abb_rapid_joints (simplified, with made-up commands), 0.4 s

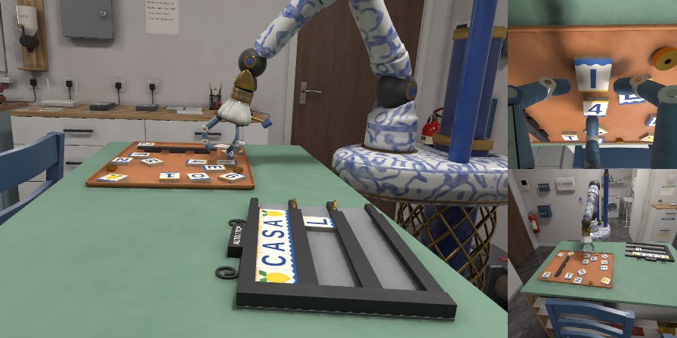R joints -25 29 -26 114 26 25 -75, 547 24 40, 28 -2 -96, 52 84 14, 58, tips 0 -37 139, 32 18 138, -32 18 138. Torso joints 545. Base. Camera 593 1081 259, -12 -96 -24, -99 12 4
MoveAbsJ [-25.3,29.1,-26.2,114.2,25.6,24.6,-75.2], v10, fine, tool0;
g_MoveTo 57.8;
Set_thumb [0.0,-37.2,138.8];
Set_index [31.7,18.3,138.3];
Set_middle [-32.0,18.4,138.3];
Set_torso [544.7];
Set_base [0.0,0.0,0.0];

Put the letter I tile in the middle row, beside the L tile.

MoveAbsJ [-24.8,29.5,-25.4,114.6,26.2,23.4,-75.6], v20, fine, tool0;
g_MoveTo 57.9;
Set_thumb [0.0,-37.0,138.1];
Set_index [31.9,18.4,138.4];
Set_middle [-32.3,18.5,138.4];
Set_base [0.0,0.1,0.0];
